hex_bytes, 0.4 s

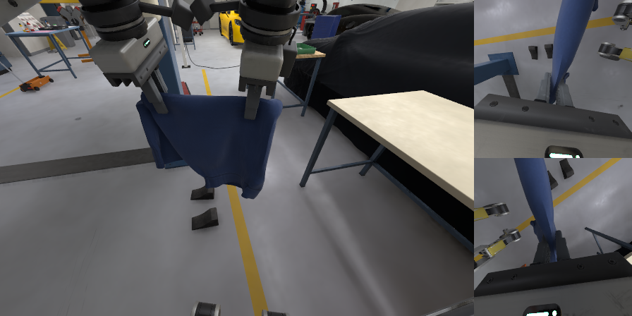R 26 145 291, -7 96 26, 13 -24 96, 12. L -146 146 315, 6 97 24, -13 24 -96, 12. Base. Head 6 43. Camera 621, 0 68 73, 100 0 0

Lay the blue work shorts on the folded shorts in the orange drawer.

800800800800800800F01800800800800800800F0329B801800800800
